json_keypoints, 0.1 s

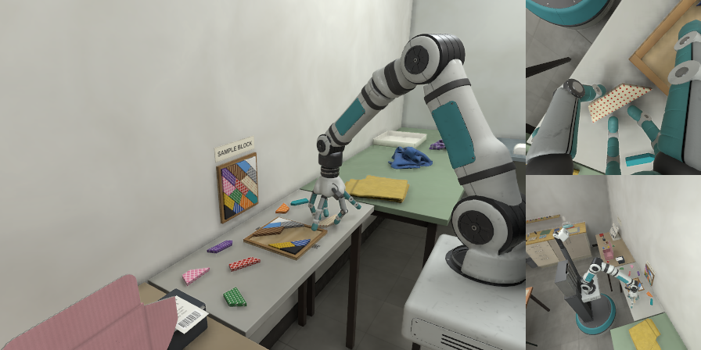R 516 -205 22, 0 0 -100, 97 -23 0, 48, tips 0 -32 147, 113 -36 129, 19 26 147, -19 26 147, -113 -37 129. Base. Camera 48 778 542, 57 -76 -32, -81 -59 -4
{"arm": {"points": [515.5, -204.7, 142.4, 482.6, -197.1, 22.3, 548.6, -212.9, 22.4], "thumb": [0.0, -32.0, 146.6], "index": [112.7, -36.5, 129.2], "middle": [18.9, 25.8, 147.0], "ring": [-19.0, 25.7, 146.8], "little": [-113.2, -36.9, 128.8]}, "base": [0.0, 0.0, 0.000]}

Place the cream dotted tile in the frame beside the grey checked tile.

{"arm": {"points": [516.0, -204.5, 136.2, 482.9, -196.8, 16.2, 549.4, -212.8, 16.3], "thumb": [0.0, -31.9, 147.3], "index": [113.0, -36.5, 128.8], "middle": [18.7, 25.5, 147.0], "ring": [-18.8, 25.4, 146.8], "little": [-113.2, -36.7, 128.7]}, "base": [-0.2, 0.2, 0.000]}
